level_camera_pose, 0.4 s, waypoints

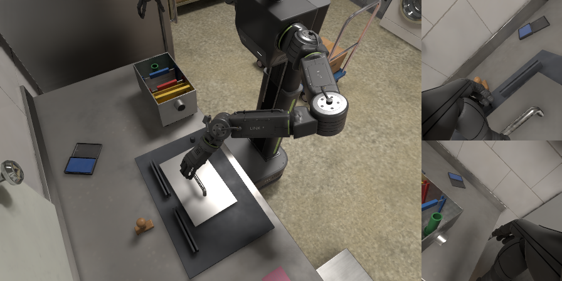R -255 644 1122, 0 100 0, -87 0 -49, 81, tips 13 -10 103, 18 89 104, 3 90 105, -11 90 102, -24 88 86. L -55 800 441, 0 100 0, 85 0 53, 58, tips 12 -4 104, 18 -74 105, 3 -75 105, -11 -75 103, -23 -74 92. Base. Camera 934, 0 82 57, 100 0 0
R436661531500600500413500451081t500500500i500500500m500500500r500500500l500500500 L486700360500600500585500553058t500500500i500500500m500500500r500500500l500500500 B500500500

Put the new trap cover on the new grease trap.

L486710360500600500585500553041t501491500i500510500m500509500r500508500l500503500
